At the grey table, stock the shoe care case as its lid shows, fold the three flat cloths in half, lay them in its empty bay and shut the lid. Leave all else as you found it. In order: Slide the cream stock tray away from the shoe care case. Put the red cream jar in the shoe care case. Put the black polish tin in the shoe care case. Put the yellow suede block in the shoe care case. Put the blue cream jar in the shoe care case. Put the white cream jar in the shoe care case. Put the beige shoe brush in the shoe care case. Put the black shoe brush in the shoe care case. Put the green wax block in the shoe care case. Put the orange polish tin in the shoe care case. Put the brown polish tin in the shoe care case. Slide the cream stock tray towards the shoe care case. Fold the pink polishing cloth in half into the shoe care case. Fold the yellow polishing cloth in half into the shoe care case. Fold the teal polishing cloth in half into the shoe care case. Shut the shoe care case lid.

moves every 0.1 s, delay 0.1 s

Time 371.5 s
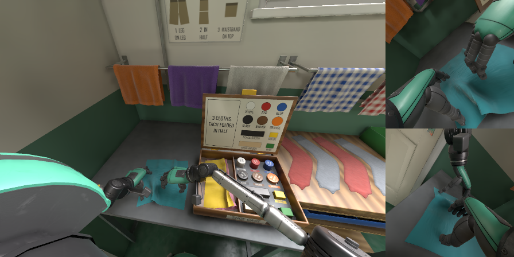C538 R473643322475597505405474519062t515509625i521585626m504585625r487586622l472588610e563587257 L440643329502599513492514401096t519513623i521396625m504394625r487393621l472397603e383536283 E526535

L489502503t495499501
L489502503t493499500
L489502504t492498500
L489503504t491497500
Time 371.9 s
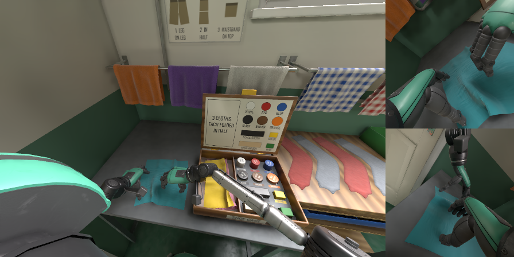C538 R473643322475597505405474519062t515509624i521585626m504585625r487586622l472588610e563587257 L437643330502599513492514401096t519514623i521396625m504394625r487393621l472397603e382534282 E526535

L489502503
L488502503t492496501
L490502503t492496501
Rt499503500 L492502503
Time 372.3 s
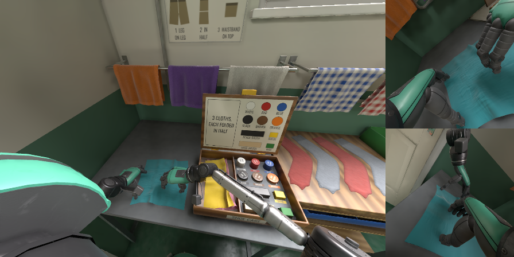C538 R473643322475597505405474519062t515509624i521585626m504585625r487586622l472588610e563587257 L433643331502599513492513401096t517514623i521396625m504394625r487393621l472397603e382533280 E526535

L494503502
L495502502t494496501
hold
Lt494496501
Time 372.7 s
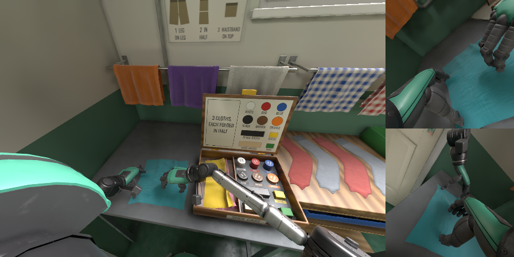C538 R473643322475597505405474519062t515509624i521585626m504585625r487586622l472588610e563587257 L432643331502599513492513401096t514513623i521396625m504394625r487393621l472397603e382532280 E526535

L498503501
hold
Lt495495501
hold
Lt496495501
R499502500 L497499502
R499501500e502499501 L497493501t497495501i500499500m500501500r501501500l500499500
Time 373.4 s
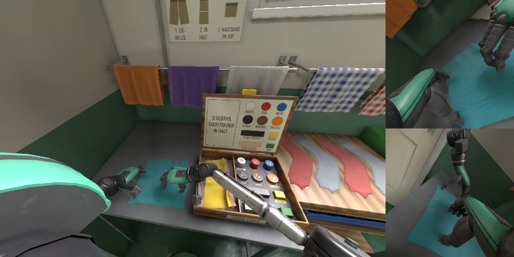C538 R473643322475597505405474519062t515508624i521585626m504585625r487586622l472588610e563587257 L432643331502599513492513401096t514512623i521396625m504394625r487393621l472397603e382532280 E526535

R499499500e503497502 L499489502501504500500t501494502i500505501m500504500r501505500l500502501
R499497500 L501488502501508500500t504500501i500501501m500501500r500501500l500501500
R499495500t500501500 L501488503500512501500t504498501i500502501r500504500l500502501
R500494499l500501500 L502490504500515501500t502501500m501500500r500501500l500498499
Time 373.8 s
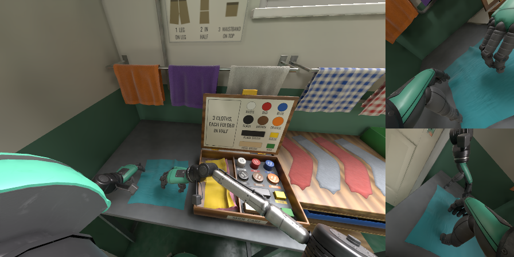C538 R473643321474597505405474519059t514511624i521585626m504585625r487586622l472588610e565586257 L432639331502599514485514402095t514507624i521398625m504396625r488396621l472398603e381529277 E526535

R500495499500500500500t501499500i500499500m500499500r500498500 L503491507500516500500t501499501i500502501r500503500l500501501
R498497500500500498500t501500500i500500499r500499500l500499500e502493505 L503493509499516500500t500492502i500506501m500502500r500503500l500503502
R496497499499500497500t501501500i500500499r500497500l500496500e500491508 L504494511499516500500t500498500i500502500m500502500r500503500l499500500
R493497498499500496500t501508500i500497500m500498500r500496500l500495500 L505495511499516500500t500499500i500502500m499505500r500503500l500503501
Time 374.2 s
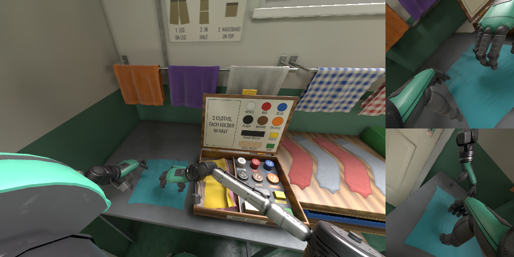C538 R473641321476597505405475519059t515511624i521585625m504584625r487585622l473588610e565584258 L433636335504599512462512408089t515504625i521402626m504396625r488399621l472400604e381525274 E526535

R491497497499500496500t500502500m500497500r500498500l500500499 L505495512500516500500t500501499i500501499r500503500l500503501
R490497497500500497500t500505500i500496501m500498500r500497500l500497500 L506495512500516500500t500499499m500505500r500503500
R490498497500501497500t500511499i500492500m500496500 L507497512500516501500t500497500i500503500m500505500r500504500l500501500
R490499497499501496500t500501500i500499500m501500500l500497500 L507498512499516501500t500498500i500501500m500501500r500505500l499500500
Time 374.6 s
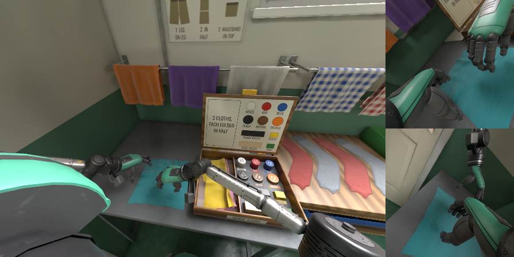C538 R469640320481598504404480520051t515515624i521581626m504582625r487581622l472584609e564582261 L436634339506599510441512420085t515503625i521404626m504402625r488403621l473406607e381525275 E526535

R491500497499500496500t500508499i500494500m500496500 L508499511499516500500t500491501i500505501m500503500
R490500497t500493500i500502500m500499500 L509499511500516500500t500499500i500501500l499499500
R490500497500500498500i500501500 L510499510500516501500t500498500i500503500m500505500r500502500l500499500
R490500497499500497500 L512500510500516501500t500500499m500505500r500502500l499500500
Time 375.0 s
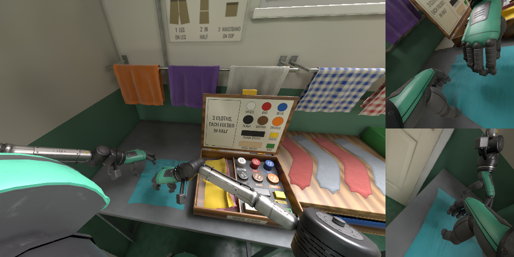C538 R465640319485599503403485520044t515519624i521578626m504579625r487580622l472582609e560580263 L439633344507599507424510436077t515498625i521407626m504405625r488407621l472408608e382529278 E526535

R490501497499500497500 L514501510499516501500i500503499m500505500r500504500l500502501
R490502497500500497500 L516501511499516501500t500498500i500503500m500504500
R490501497500500498500 L517501511500516501500t500496500i500503500m500504500r500504500l501503501
R491501498500500498500 L518501510500516501500t500497500i500501500m500501500r500504500l500503501
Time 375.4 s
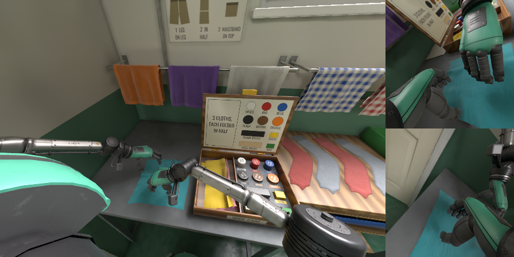C538 R461640318490599502403489520050t515515624i521579626m504579625r487580622l472582609e556579264 L445634348506600505410508456071t515497625i521410626m504411625r488411621l472409609e384534284 E526535

R492502498499500497500 L519501509500516501500t500491500i500504500m500502500l500504500
R494502498 L518502509500516501500t500497500m500504500r500503500l500503500
R496502499500500498500 L517502509499516501500t500496500i500504500m500505500r500503500l500503500
R497503499 L517502508499516501500t500500499i500501500m500501500r500504500l500503500
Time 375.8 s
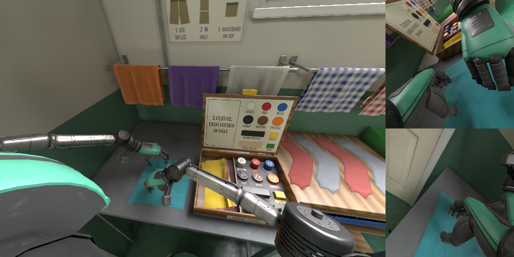C538 R458641317493600501402493520050t515514624i521579626m504579625r487580622l472582609e552578265 L453635352506600503402506479061t515491625i521414626m504414625r488415621l473414609e387541290 E526535

R497503499 L516504506500515501500t500492500i500504500m500501500
R497504499 L514506505500513501500t500499500i500502500m500503500
R498505499500500499500 L513510504500511501500t500497500i500504500m500505500r500502500l500501500
R498506499 L512515504500510501500t500495500m500502500l500501500
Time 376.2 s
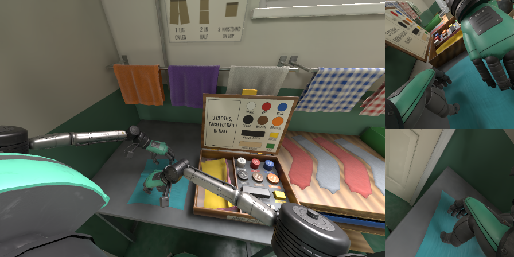C538 R457643317494600501402494520050t515514624i521579626m504579625r487580622l472582609e550578265 L459637355505600501400505500054t515487625i521417626m504417625r488418621l473417609e393549297 E526535

R499505499 L510516502500509500500t500487498i500506499m500502499l500501500
R500504500 L508513501500507500500t500498500i500501500m500501500
R500502500 L504508501t500504500i500501500
L502503500
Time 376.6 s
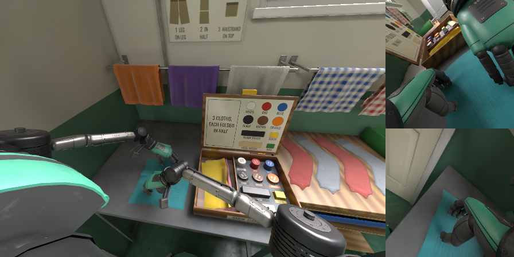C538 R457645316495600501402495520050t515514624i521579626m504579625r487580622l472582609e549579264 L463643356504600500401504512044t515480624i521421625m504420625r488420621l472418609e398555301 E526535

hold
hold
hold
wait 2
L500499500
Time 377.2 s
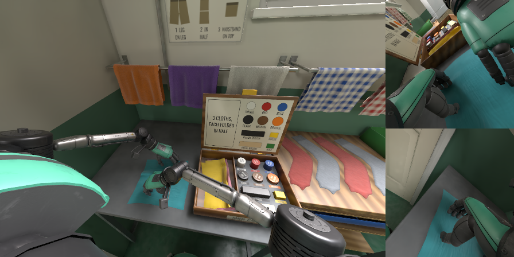C538 R456645316495600501402494520050t515514624i521579626m504579625r487580622l472582609e549579264 L463644356504600500401504511050t515486624i521421625m504420625r488420621l472418609e399555302 E526535

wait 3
R500501500499500499500 L500501500
R501502500499500498500 L499503500
R501503500 L498504499
R501504500 L499503499
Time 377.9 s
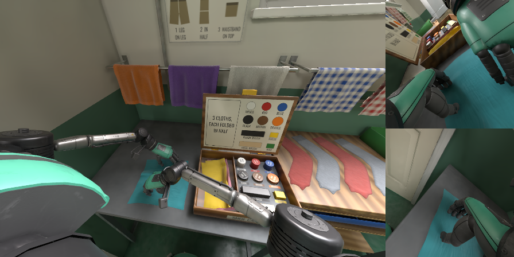C538 R457645316496600501402496520050t515515624i521579626m504579625r487580622l472582609e548579265 L463644356504600500401504511050t515485624i521421625m504420625r488420621l472418609e399556302 E526535

R501505500 L499504499
hold
R501504500t500499501
hold
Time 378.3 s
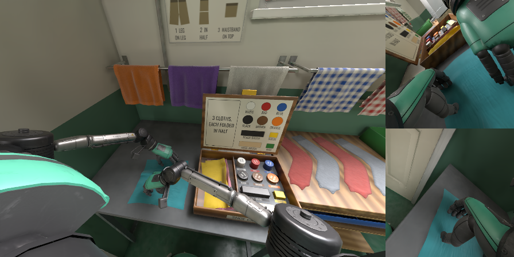C538 R456646317497600501402497520050t515515624i521579626m504579625r487580622l472582609e547579265 L462644357504600501401504511049t515485624i521421625m504420625r488420621l472418609e399556302 E526535

Lt501502501
R501504501
hold
L499504500t501503501
hold
Rt501498500
hold
Lt501504500
hold
R501504500499500500500 L499504500499501500500
R501504500499500499500 L499504500499501502500
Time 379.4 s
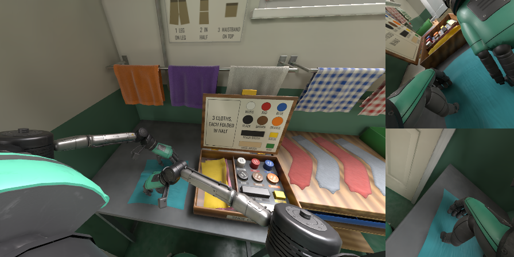C538 R456646317497600501402497520050t515514624i521579626m504579625r487580622l472582609e547579265 L462644357503600501401503511049t515485625i521421625m504420625r488420621l472418609e399556302 E526535

L499504500500500502500t501504500
R501504501500500499500 L499504499t500505500
L499504499
R501504500
